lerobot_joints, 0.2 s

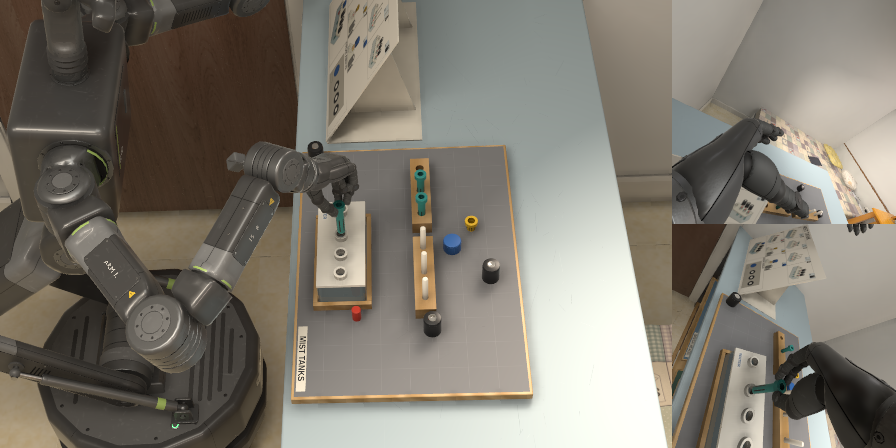R joints 97 60 -70 118 86 -67 -6, 489 -183 171, 25 -11 -96, 50 87 3, 14, tips 15 32 124, 23 61 126, 6 62 125, -10 43 56, -22 42 51. L joints 75 35 -5 97 73 -82 77, 573 214 415, 20 -95 -24, -97 -22 5, 96, tips 15 12 123, 21 -106 124, 4 -106 125, -13 -107 122, -28 -104 102. Torso joints 194. Base. Camera 559 -1422 1637, -4 63 -77, 100 -2 -7
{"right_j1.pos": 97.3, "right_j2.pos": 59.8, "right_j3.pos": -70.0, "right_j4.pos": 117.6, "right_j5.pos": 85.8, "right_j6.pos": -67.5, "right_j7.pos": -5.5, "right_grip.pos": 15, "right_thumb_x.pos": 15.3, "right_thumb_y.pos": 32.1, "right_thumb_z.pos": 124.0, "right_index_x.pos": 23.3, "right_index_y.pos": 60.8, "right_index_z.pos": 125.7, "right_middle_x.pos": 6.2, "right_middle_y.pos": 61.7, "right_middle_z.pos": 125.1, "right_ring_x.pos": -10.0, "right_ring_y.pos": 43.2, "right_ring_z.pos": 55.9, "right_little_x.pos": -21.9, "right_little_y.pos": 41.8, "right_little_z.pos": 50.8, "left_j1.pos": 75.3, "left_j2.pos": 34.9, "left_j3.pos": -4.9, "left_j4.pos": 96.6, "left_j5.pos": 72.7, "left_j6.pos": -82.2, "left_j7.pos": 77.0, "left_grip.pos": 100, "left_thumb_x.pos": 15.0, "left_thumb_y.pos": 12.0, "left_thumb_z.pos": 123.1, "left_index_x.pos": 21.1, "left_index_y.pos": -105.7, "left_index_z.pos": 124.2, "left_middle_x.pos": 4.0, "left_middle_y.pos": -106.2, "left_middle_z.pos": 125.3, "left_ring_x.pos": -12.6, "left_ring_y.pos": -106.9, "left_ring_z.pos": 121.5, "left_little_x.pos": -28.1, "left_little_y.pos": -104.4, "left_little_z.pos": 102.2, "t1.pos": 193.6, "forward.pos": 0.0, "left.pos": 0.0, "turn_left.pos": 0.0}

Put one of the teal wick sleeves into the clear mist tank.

{"right_j1.pos": 96.6, "right_j2.pos": 60.1, "right_j3.pos": -70.2, "right_j4.pos": 117.8, "right_j5.pos": 85.5, "right_j6.pos": -66.9, "right_j7.pos": -5.6, "right_grip.pos": 0, "right_thumb_x.pos": 16.2, "right_thumb_y.pos": 43.0, "right_thumb_z.pos": 121.0, "right_index_x.pos": 22.3, "right_index_y.pos": 54.9, "right_index_z.pos": 124.0, "right_middle_x.pos": 6.0, "right_middle_y.pos": 56.9, "right_middle_z.pos": 123.3, "right_ring_x.pos": -10.4, "right_ring_y.pos": 42.7, "right_ring_z.pos": 55.9, "right_little_x.pos": -21.5, "right_little_y.pos": 41.6, "right_little_z.pos": 51.0, "left_j1.pos": 75.3, "left_j2.pos": 34.9, "left_j3.pos": -4.9, "left_j4.pos": 96.6, "left_j5.pos": 72.8, "left_j6.pos": -82.2, "left_j7.pos": 77.0, "left_grip.pos": 100, "left_thumb_x.pos": 15.0, "left_thumb_y.pos": 11.9, "left_thumb_z.pos": 123.1, "left_index_x.pos": 21.1, "left_index_y.pos": -105.6, "left_index_z.pos": 124.2, "left_middle_x.pos": 4.0, "left_middle_y.pos": -106.2, "left_middle_z.pos": 125.3, "left_ring_x.pos": -12.6, "left_ring_y.pos": -106.9, "left_ring_z.pos": 121.5, "left_little_x.pos": -28.2, "left_little_y.pos": -104.4, "left_little_z.pos": 102.2, "t1.pos": 193.7, "forward.pos": 0.0, "left.pos": 0.0, "turn_left.pos": 0.0}
